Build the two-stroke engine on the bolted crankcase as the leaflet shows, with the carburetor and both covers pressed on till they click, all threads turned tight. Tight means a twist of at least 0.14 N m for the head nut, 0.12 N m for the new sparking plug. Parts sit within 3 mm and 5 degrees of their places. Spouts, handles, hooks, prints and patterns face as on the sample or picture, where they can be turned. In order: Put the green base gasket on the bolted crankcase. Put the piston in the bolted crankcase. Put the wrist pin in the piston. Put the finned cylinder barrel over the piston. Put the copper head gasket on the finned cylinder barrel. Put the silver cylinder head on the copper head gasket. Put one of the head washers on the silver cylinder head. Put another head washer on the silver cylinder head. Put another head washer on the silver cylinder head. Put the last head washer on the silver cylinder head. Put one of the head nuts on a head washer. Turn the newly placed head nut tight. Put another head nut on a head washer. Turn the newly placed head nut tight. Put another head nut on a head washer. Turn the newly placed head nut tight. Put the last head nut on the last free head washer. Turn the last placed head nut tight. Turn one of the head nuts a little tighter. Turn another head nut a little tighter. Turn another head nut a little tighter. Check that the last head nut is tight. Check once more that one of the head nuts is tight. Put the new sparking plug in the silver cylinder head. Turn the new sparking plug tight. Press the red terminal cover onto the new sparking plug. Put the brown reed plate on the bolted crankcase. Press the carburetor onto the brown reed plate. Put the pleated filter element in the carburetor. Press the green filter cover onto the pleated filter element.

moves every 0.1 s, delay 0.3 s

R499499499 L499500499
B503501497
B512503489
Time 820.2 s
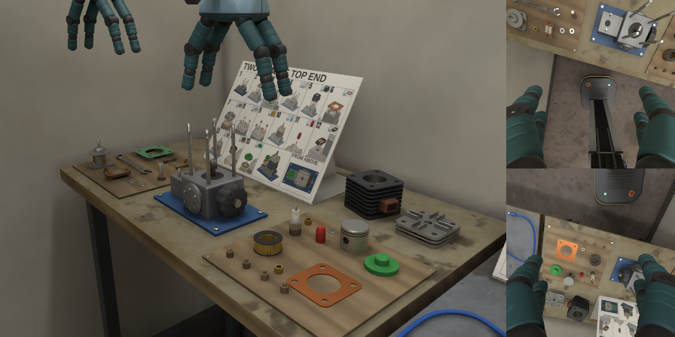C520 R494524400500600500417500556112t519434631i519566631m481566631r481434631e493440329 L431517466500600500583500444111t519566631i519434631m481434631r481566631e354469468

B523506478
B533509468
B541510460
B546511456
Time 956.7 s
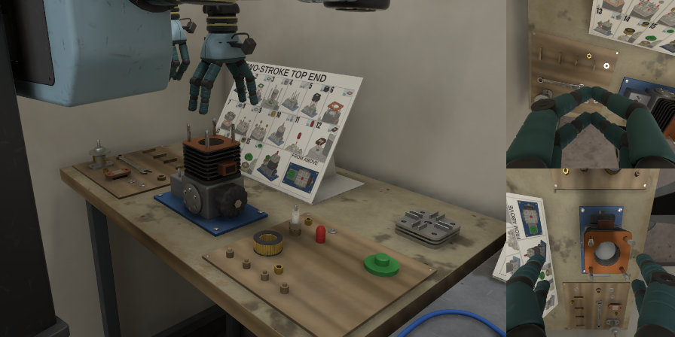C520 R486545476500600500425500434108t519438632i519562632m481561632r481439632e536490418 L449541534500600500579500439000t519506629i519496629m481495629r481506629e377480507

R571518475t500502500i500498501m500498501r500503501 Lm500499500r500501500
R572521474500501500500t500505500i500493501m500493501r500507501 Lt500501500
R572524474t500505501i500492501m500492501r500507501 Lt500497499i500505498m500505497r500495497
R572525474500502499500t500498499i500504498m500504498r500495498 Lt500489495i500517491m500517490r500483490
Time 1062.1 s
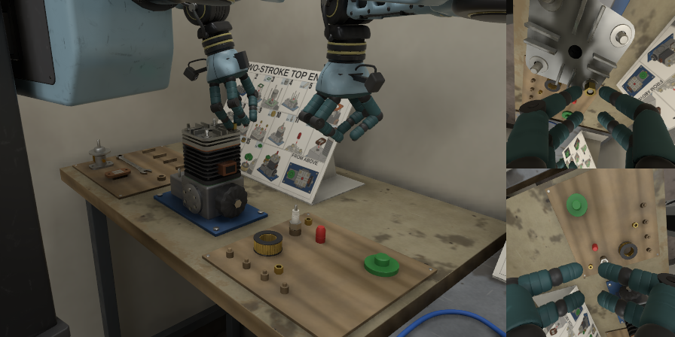C520 R536553431500600501408500462014t519485609i519515609m481515609r481485609e556491357 L494553469529595488536500593019t518517631i519482631m481483631r481517630e416465503

hold
Lt500497500i500503500m500503500r500498500
Lt500496500i500505500m500504500r500497500
Lt500496500
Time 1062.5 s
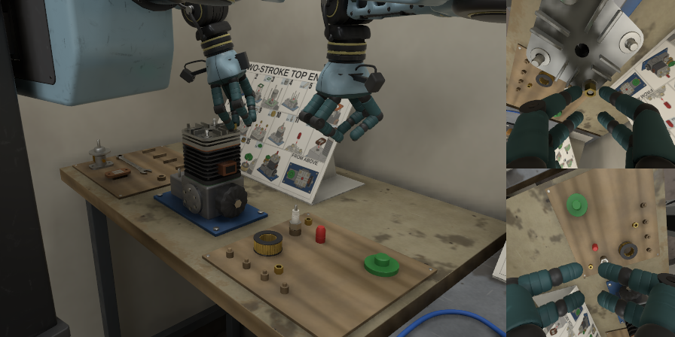C520 R536554431500600501408500462014t519485609i519515609m481515609r481485609e556491357 L494553469530595492525500597019t518517631i519482631m481483631r481517630e417463502

Lt500496500i500504500m500504500r500497500
Lt500496500i500505500m500504500r500497500
Lt500501500i500499500m500504500r500497501
Li500499500m500504501r500502501
Lm500504501
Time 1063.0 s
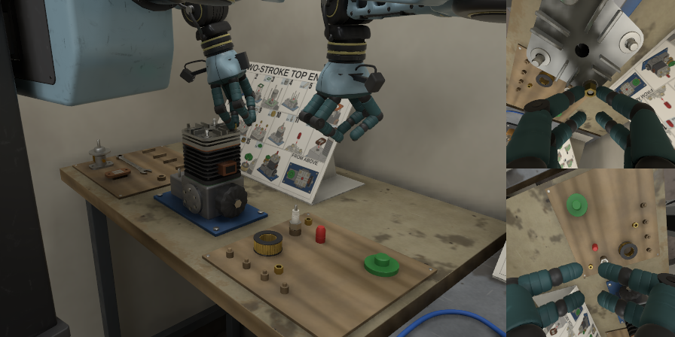C520 R536554431500600501408500462014t519485609i519515609m481515609r481485609e556491357 L494553469530595492525500597010t518513631i519486631m481488631r481514630e417463502

Lm500505500
Lt500498500i500504499m500503499r500496499
Lt500492497i500512495m500509494r500487495
Lt500495500i500506500m500502500r500495500
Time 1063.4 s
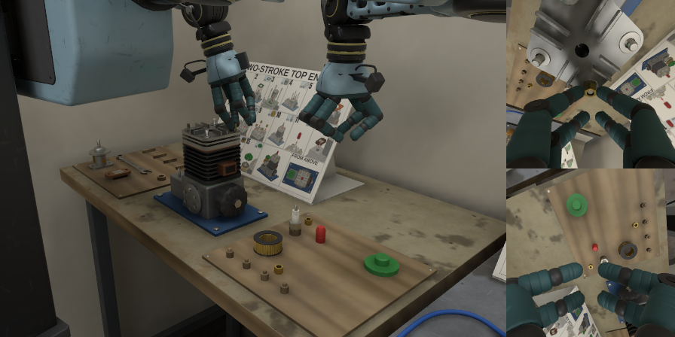C520 R536554431500600501408500462014t519485609i519515609m481515609r481485609e556491357 L494553469530595492525500597012t518514631i519485631m481492632r481514631e417463502

Lt500501500i500499500r500497501
Lr500498501
Li500500499r500495500
Lt500498500i500504499m500503499r500497499
Lt500492497i500512495m500511494r500490495
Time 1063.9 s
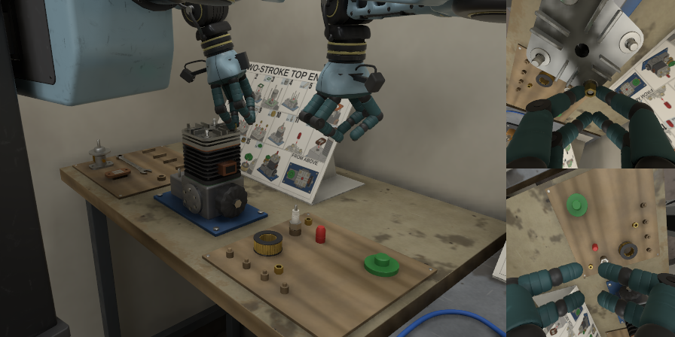C520 R536553431500600501408500462014t519485609i519515609m481515609r481485609e556491357 L494553469530595492525500597011t518513631i519486632m481495631r481510631e417463502

Lt500488495i500519492m500518490r500483491
Lt500486494i500522490m500520488r500480489
L498499499500507500500t500487494
L498499498500516500500
L497499496500530500500
L496499495500543500500
L494499495500554500500
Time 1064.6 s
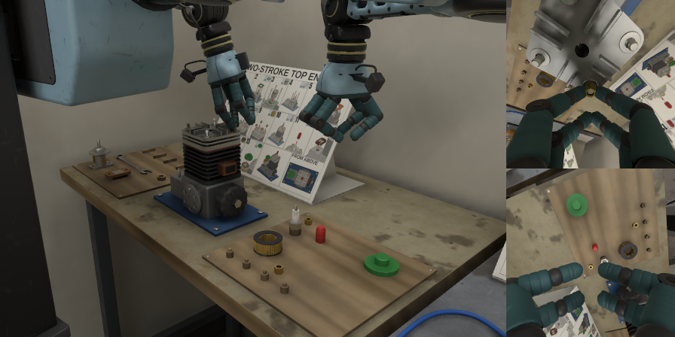C520 R536554431500600501408500462014t519485609i519515609m481515609r481485609e556491357 L494553469530595491527500596007t518512630i519488631m481497630r481507631e417464502

L493499495500562500500
L492499496500567499500
L491499497500569499500
L490499498499569499500
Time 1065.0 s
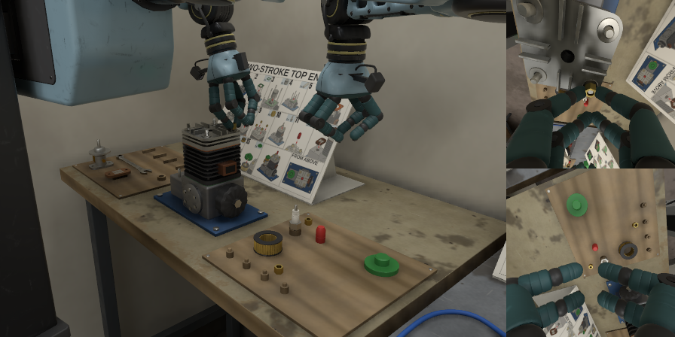C520 R536553431500600501408500462014t519485609i519515609m481515609r481485609e556491357 L493553468522595480566501575007t518512630i519488631m481497630r481507631e415470505

L490499500499569500500
L491499502500569500500e526508489
L491499503500569500500e527504487
L492499504500569499500e527502486
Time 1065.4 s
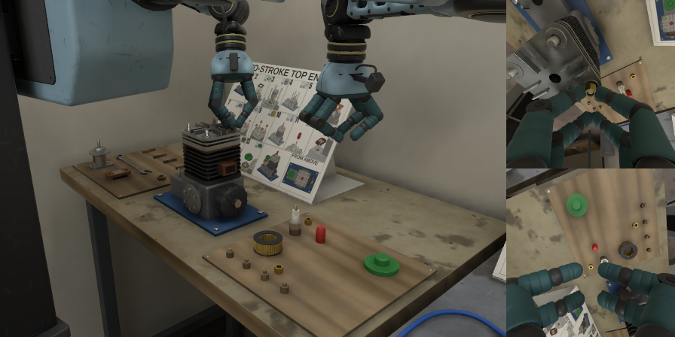C520 R536553431500600501408500462014t519485609i519515609m481515609r481485609e556491357 L490553466501595469600500506007t518512630i519488631m481497630r481507631e420478505

L493499506500569500500e522500487
L495499507500569500500e520497487
L496499507500569500500
L498499507500569500500
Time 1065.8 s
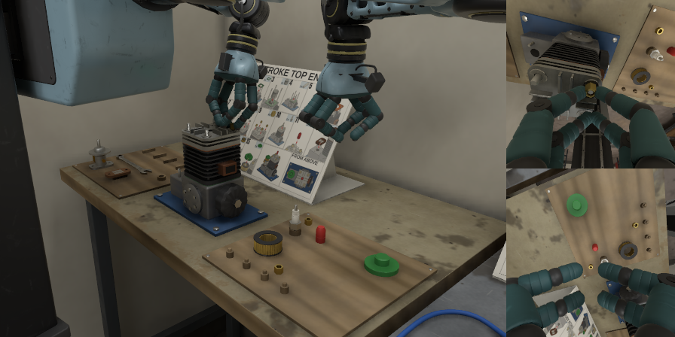C520 R536554431500600501408500462014t519485609i519515609m481515609r481485609e556491357 L487553467478595478572500431007t518512630i519488631m481497630r481507631e428480501

L499499507500569500500
L501500507500569500500
L502500506500568500500
L504499505500568500500
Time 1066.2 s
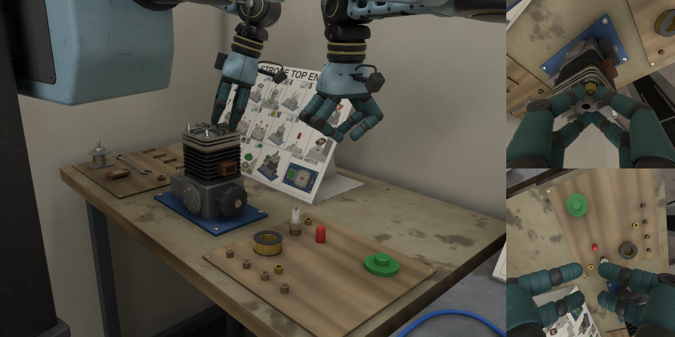C520 R536554431500600501408500462014t519485609i519515609m481515609r481485609e556491357 L486553470469595501499500400007t519512630i519488631m481497630r481507631e434479497

L505499505500569500500e493489503
L506499503500569500500e490489505
L506499502500568500500e485489508
L506499500500565500500
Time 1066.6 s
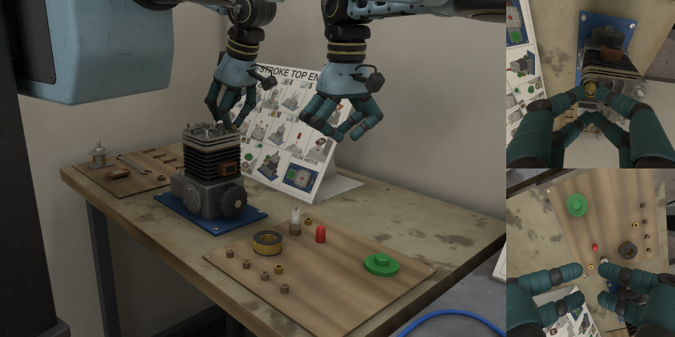C520 R536554431500600501408500462014t519485609i519515609m481515609r481485609e556491357 L487553473479595523427500432007t519512630i519488631m481497630r481507631e435477496

L505499499500560500500
L504500498500550500500
L503499498500539501500
L501499498500524501500
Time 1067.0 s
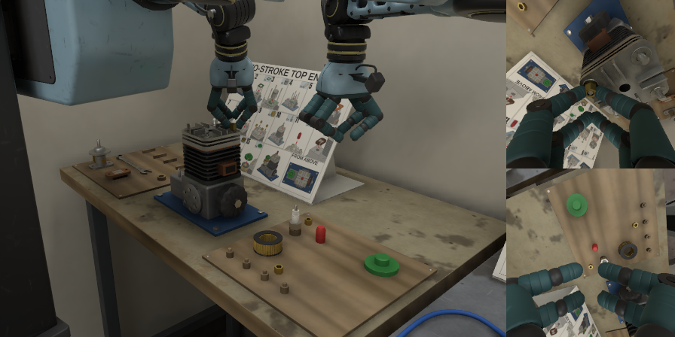C520 R536553431500600501408500462014t519485609i519515609m481515609r481485609e556491357 L490553475502595531400501506007t519512630i519488631m481497630r481507631e431473499

L500499499500512500500
hold
hold
hold
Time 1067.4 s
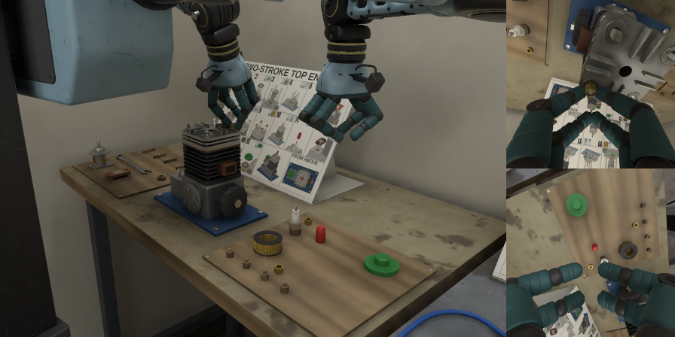C520 R536554431500600501408500462014t519485609i519515609m481515609r481485609e556491357 L492553474517595526416500554007t519512630i519488631m481497630r481507631e426472501

Lt500493497i500513494m500512494r500488494
L498498500500498500500t500499499i500502499m500502499r500498499
L497497500500491500500t500502500i500498500m500498500r500502500
L496497501500480500500t500503500i500496500m500496500r500504500
L495497501500466500500t500506500i500495500m500491500r500508500
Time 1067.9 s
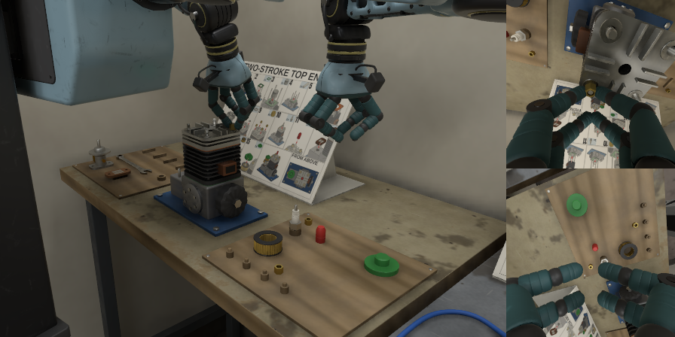C520 R536554431500600501408500462014t519485609i519515609m481515609r481485609e556491357 L492553474518595525418500557007t519512630i519488631m481496630r481507631e425472501

L493498501500453500500m500489500
L492499500500442500500t500502500r500506500
L491499499500435500500i500499500
L491499497500431500500t500499501m500497500
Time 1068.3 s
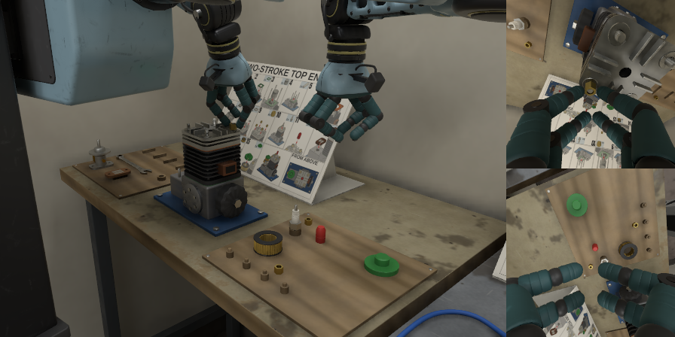C520 R536553431500600501408500462014t519485609i519515609m481515609r481485609e556491357 L492553474512595528408500539015t519516630i519484631m481492631r481512631e427472500

L491499496500430500500i500501500e514509492
L491500495500429500500e510507494
L493499494501429500500e506508497
L494499493501429500500e500508501
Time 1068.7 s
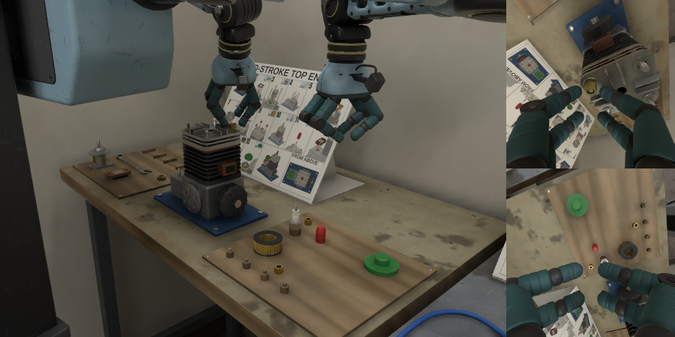C520 R536554431500600501408500462014t519485609i519515609m481515609r481485609e556491357 L489552474490595529405500468020t519518631i519482631m481483631r481517631e433475497

L496500492500430500500
L498500492500430500500
L499500492500429500500
L501499492500429500500
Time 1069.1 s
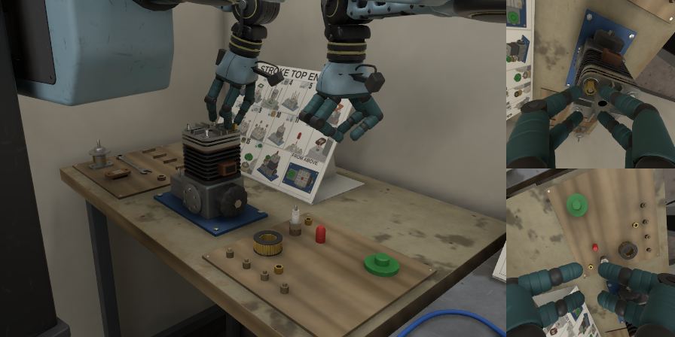C520 R536553431500600501408500462014t519485609i519515609m481515609r481485609e556491357 L486552472472595512461500408018t519518631i519483631m481482631r481517631e435477496

L502499493500429500500
L504499494500429500500e479497512
L505499495500429500500
L506499497500429500500
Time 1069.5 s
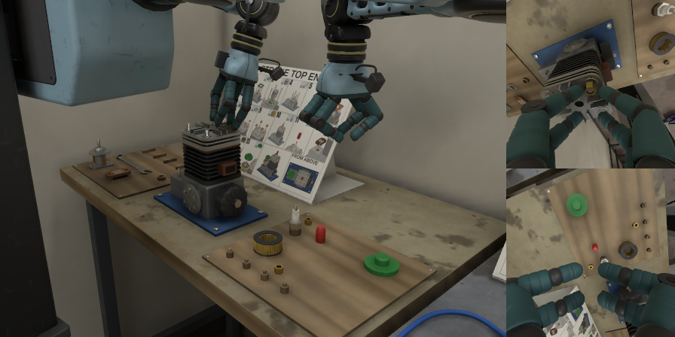C520 R536554431500600501408500462014t519485609i519515609m481515609r481485609e556491357 L486552469472595487543500410018t519517631i519483631m481482631r481517631e431480499

L506500498500429500500
L506500500500429500500
L506499502499429500500
L505499503499429499500e484476501
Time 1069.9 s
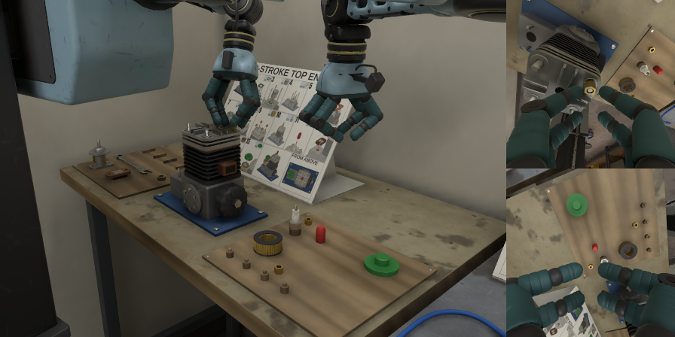C520 R536554431500600501408500462014t519485609i519515609m481515609r481485609e556491357 L489552466491595471596500472018t519517631i519483631m481482631r481517631e423478503

L504499504499429499500
L503500504499433500500
L502501505499439500500
L501502504499451500500
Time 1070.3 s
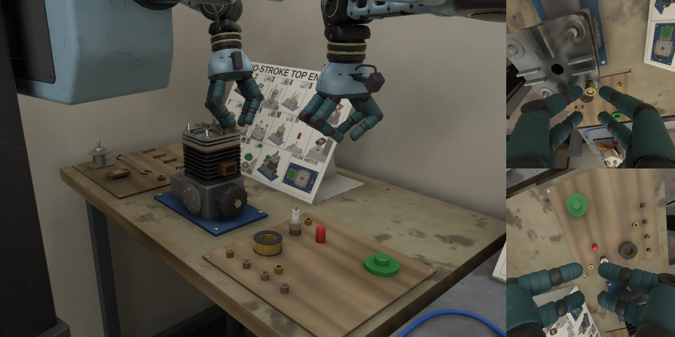C520 R536554431500600501408500462014t519485609i519515609m481515609r481485609e556491357 L492552467516595474585500553018t519517631i519483631m481482631r481517631e416473505

L500502504500462500500
L499501502500477500500
L499500501
hold
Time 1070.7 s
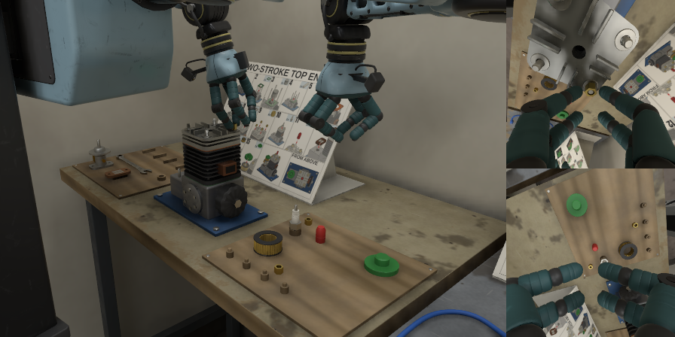C520 R536553431500600501408500462014t519485609i519515609m481515609r481485609e556491357 L494553469529595491528500596018t519517631i519483631m481482631r481517631e417464502

hold
hold
Lt500494500i500506500m500504500r500495500
hold
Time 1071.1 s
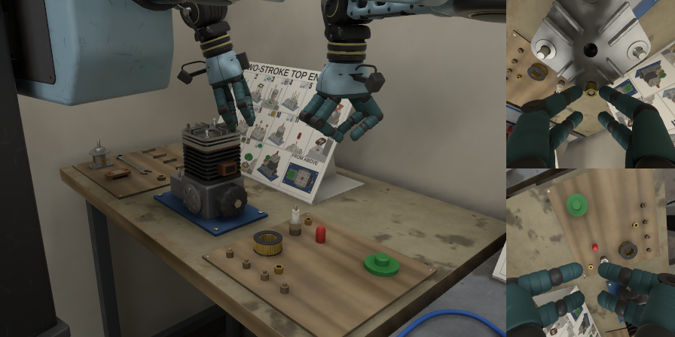C520 R536554431500600501408500462014t519485609i519515609m481515609r481485609e556491357 L494553470531595497508500600018t519517631i519483631m481482631r481517631e418462501

Lt500494500i500506500m500504500r500495500
Lt500499499m500504500r500495500
Li500501499m500504500r500495500
Lm500504500r500495500
Lt500499500m500504500r500495500
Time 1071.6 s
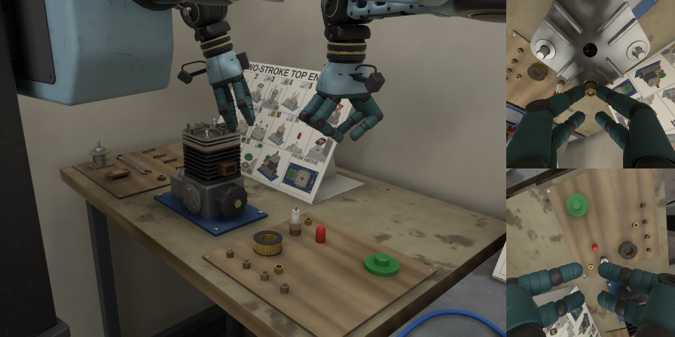C520 R536554431500600501408500462014t519485609i519515609m481515609r481485609e556491357 L494553470531595497508500600010t519513632i519487632m481486631r481513631e418462501

Lm500504500r500495500
Lt500499500m500504500
Lm500505500
Lt500496499i500506498m500505498r500495498
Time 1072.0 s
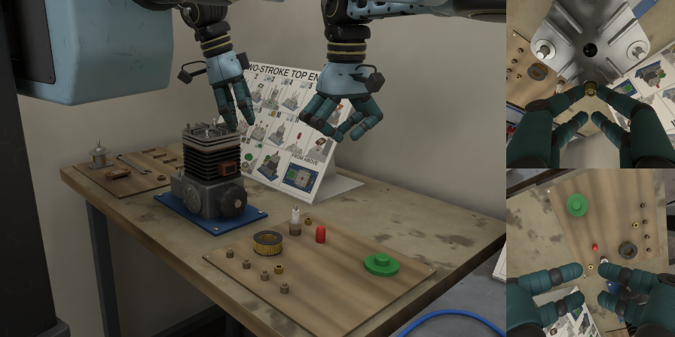C520 R536554431500600501408500462014t519485609i519515609m481515609r481485609e556491357 L494553470531595497508500600011t519514631i519486631m481490631r481508631e418462501

Lt500490496i500514494m500512494r500487493
Lt500486493i500521490m500518489r500480488
Li500521490m500519489r500480488
L498499499500501500500t500487494
L498499498500509500500i500521490
L498499497500520500500
L497499496500534500500
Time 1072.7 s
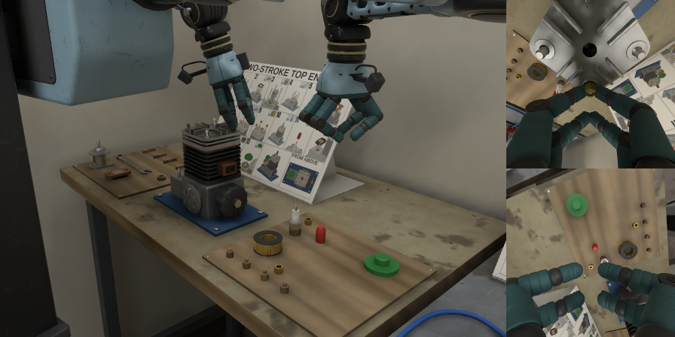C520 R536554431500600501408500462014t519485609i519515609m481515609r481485609e556491357 L494553470531595497508500600007t519511630i519488631m481494630r481504631e418462501

L496499494500546500500
L494499494500558500500
L493499494500565499500
L491499495500570499500
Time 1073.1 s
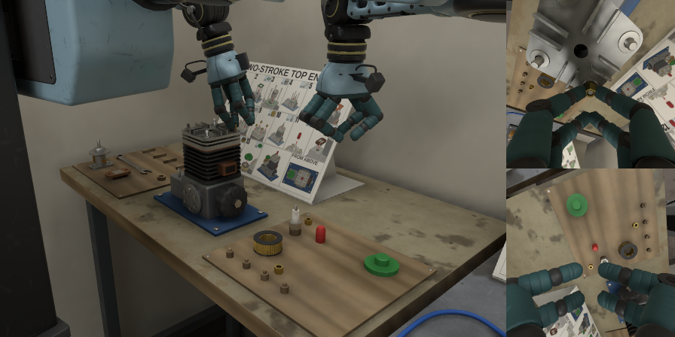C520 R536554431500600501408500462014t519485609i519515609m481515609r481485609e556491357 L494553469528595489534500594007t519512630i519488631m481494630r481504631e417464502

L491500496499571499500
L490500498499572500500e521518495
L490499500500572500500
L490499501500572500500
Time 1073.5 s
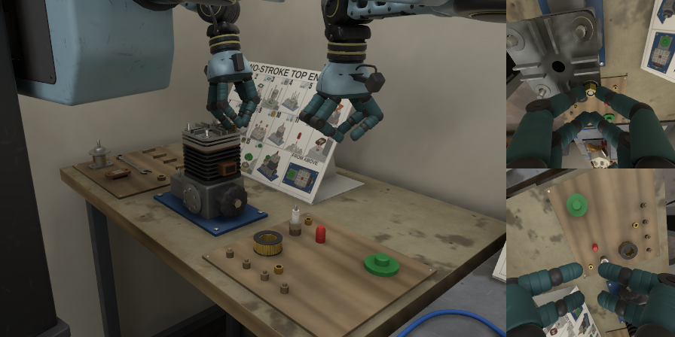C520 R536554431500600501408500462014t519485609i519515609m481515609r481485609e556491357 L492553467513595473589500545007t519512630i519488631m481494630r481504631e416473505

L491499503500571499500
L492499505500571500500
L493499506500571500500
L494499507500571500500
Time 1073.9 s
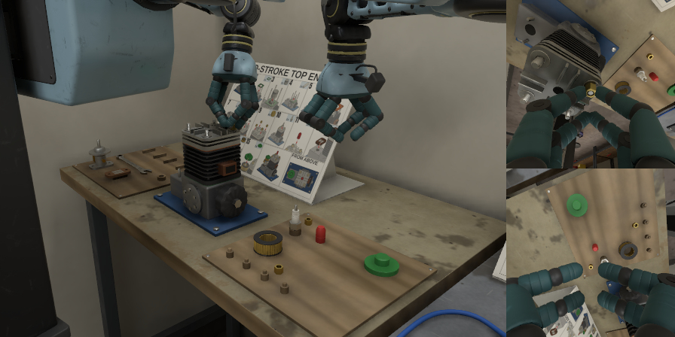C520 R536554431500600501408500462014t519485609i519515609m481515609r481485609e556491357 L488553467488595472593501462007t519512630i519488631m481494630r481504631e423479503

L496499508500571500500e518497488
L498499508500571500500e515493489
L499499508500571500500e511490491
L501499507500571500500
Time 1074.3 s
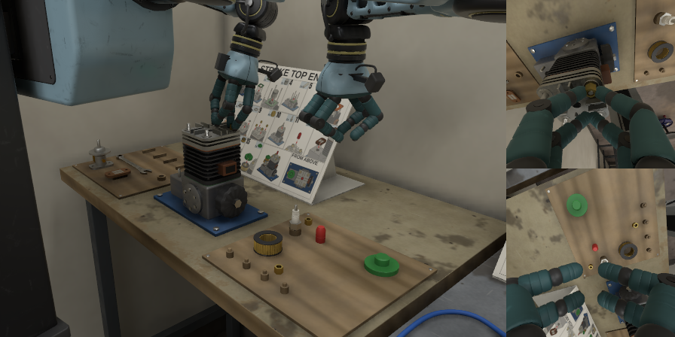C520 R536554431500600501408500462014t519485609i519515609m481515609r481485609e556491357 L486553469471595490534501406007t519512630i519488631m481494630r481504631e431480499

L503499507500571500500
L504499506500571500500
L505499504500571500500
L506499503500571500500
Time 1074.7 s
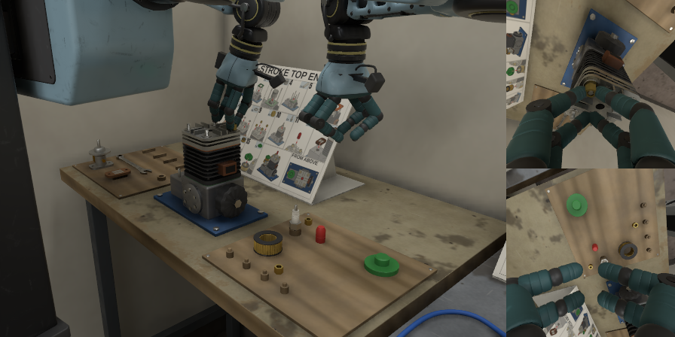C520 R536554431500600501408500462014t519485609i519515609m481515609r481485609e556491357 L486553472473595515452501412007t519512630i519488631m481494630r481504631e435478496

L507499501500570500500
L506499499500566500500
L505499498500560500500
L504499498500549501500
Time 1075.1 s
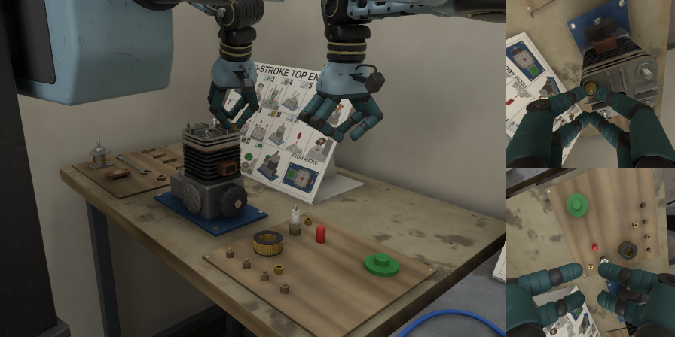C520 R536554431500600501408500462014t519485609i519515609m481515609r481485609e556491357 L489554474494595530402501478007t519512630i519488631m481494630r481504631e433475497

L503499498500538501500
L501499498500523500500
hold
hold
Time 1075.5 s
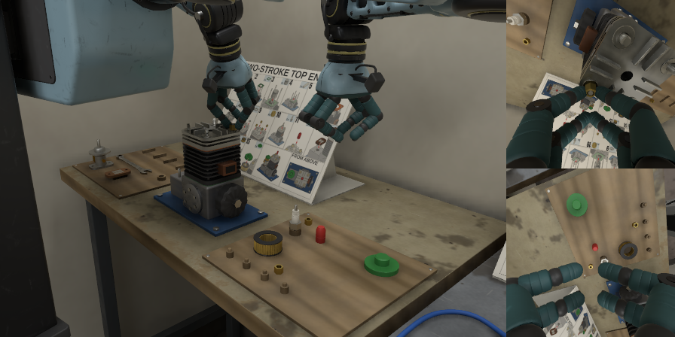C520 R536554431500600501408500462014t519485609i519515609m481515609r481485609e556491357 L492554474514595527410500544007t519512630i519488631m481494630r481504631e427473500

hold
hold
Lt500493497i500511495m500510495r500490495
L498497499500498500500t500499500i500499500m500501500r500501500
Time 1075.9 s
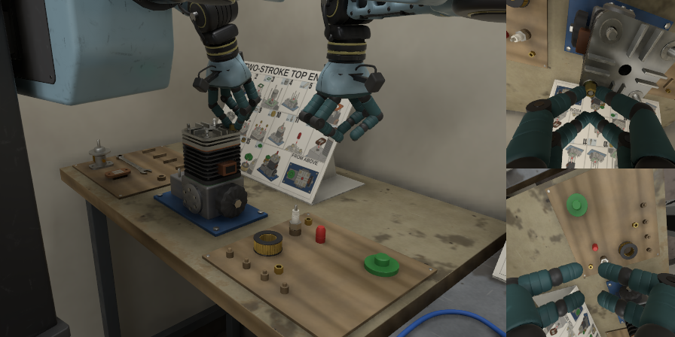C520 R536554431500600501408500462014t519485609i519515609m481515609r481485609e556491357 L492554474518595525418500557007t519512630i519488631m481494630r481504631e425472501

L498497500500491500500t500502500i500498500m500498500r500502500
L497497501500480500500t500504500i500496500m500496500r500504500
L495497501500466500500t500506500i500495500m500491500r500510500e514500492
L493498501500453500500t500506500e517500490
L492498500500442500500t500501500i500498500m500493500r500508500
L491499500500435500500
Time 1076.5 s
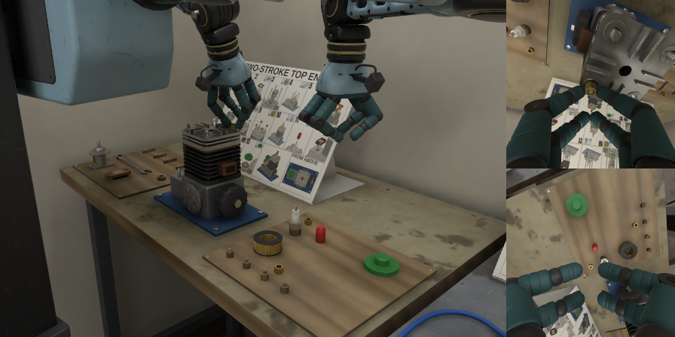C520 R536553431500600501408500462014t519485609i519515609m481515609r481485609e556491357 L492553474515595527413500549012t519514631i519486631m481492631r481507631e426472501

L491499498500431500500
L491500497500430500500
L492500495501429500500
L492500494501429500500
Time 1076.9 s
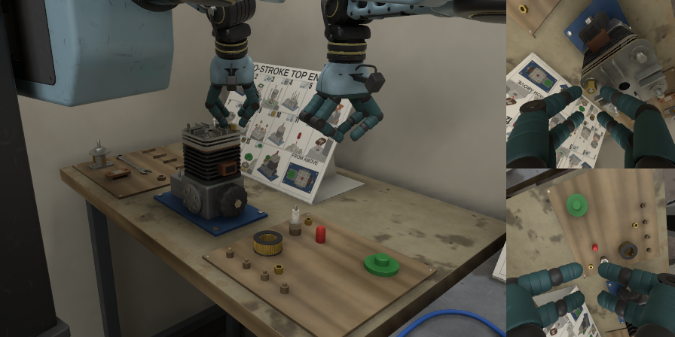C520 R536554431500600501408500462014t519485609i519515609m481515609r481485609e556491357 L490552474497595530401500488020t519518631i519482631m481483631r481517631e432473498

L494499493500429500500
L495499492500430500500e496507504
L497499492500429500500e493505506
L499499492500429500500e489502508
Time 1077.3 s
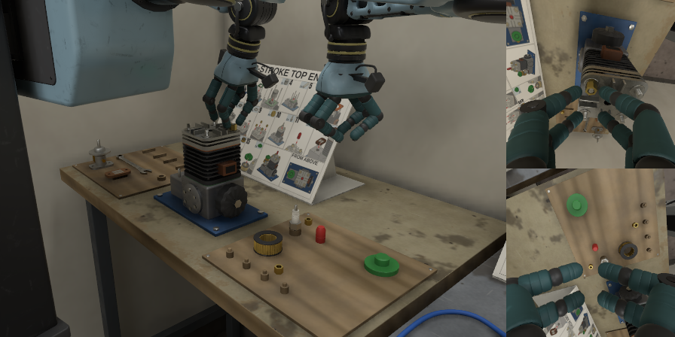C520 R536554431500600501408500462014t519485609i519515609m481515609r481485609e556491357 L487552473475595518443500418019t519517631i519482631m481483631r481518631e435477496

L501500493500429500500
L502500493500429500500
L504499494500429500500
L505499495500429500500
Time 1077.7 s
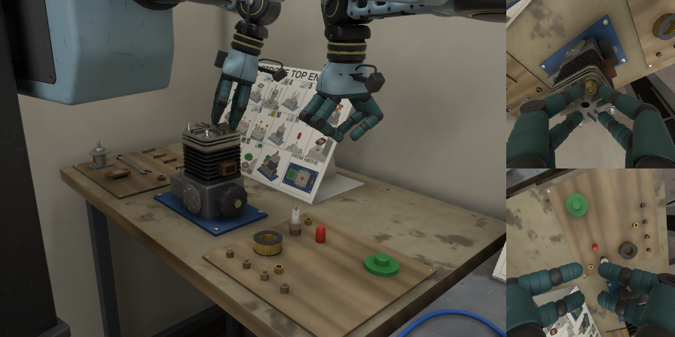C520 R536554431500600501408500462014t519485609i519515609m481515609r481485609e556491357 L486552469470595493523500403019t519517631i519482631m481483631r481518631e433479498

L506499497499429500500
L506499498499429500500e474490510
L506499500500429500500e477484507
L506499501500429500500e481480504
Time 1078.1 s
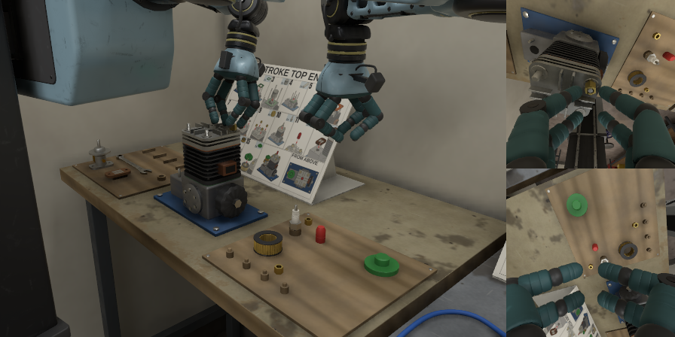C520 R536554431500600501408500462014t519485609i519515609m481515609r481485609e556491357 L488552467485595473588500453019t519517631i519482631m481483631r481518631e425479502

L506499503500429500500e487476500
L505499504499430499500
L503500505499434499500
L502501505499439499500
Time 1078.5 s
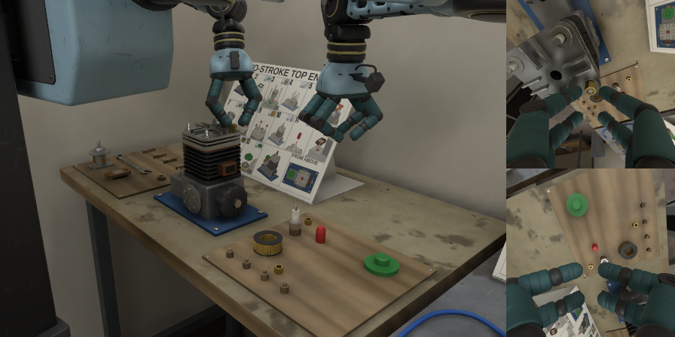C520 R536553431500600501408500462014t519485609i519515609m481515609r481485609e556491357 L491552467510595472594500534019t519517631i519482631m481483631r481518631e417474505

L501502504499450500500
L500502503500462500500
L499501502500477500500
L499500501
